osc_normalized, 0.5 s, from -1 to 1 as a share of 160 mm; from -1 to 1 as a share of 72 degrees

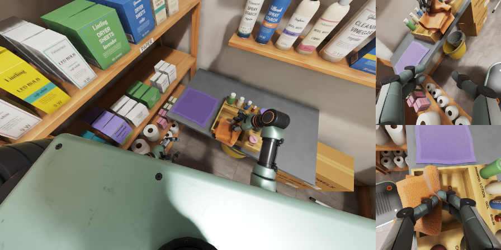R 496 -143 115, 30 41 -86, 93 -31 17, 0, tips 0 -8 145, 12 5 147, -12 8 144. L 285 125 107, 67 -47 -58, -74 -36 -57, 51, tips 0 34 145, 12 -33 147, -12 -34 147. Base. Camera 112 17 728, 44 12 -89, 26 -97 0

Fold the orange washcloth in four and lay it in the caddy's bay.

[0.413, -0.093, -0.267, -0.058, -0.062, -0.012, 1.00, 0.000, 0.000, 0.000, 0.000, 0.000, 0.000, 0.000, 0.000, 0.000, 0.002, -0.001, -0.001, 0.000, 0.000, 0.000, 0.19, 0.000, 0.000, 0.000, 0.000, 0.000, 0.000, 0.000, 0.000, 0.000, 0.000, 0.000, 0.000]
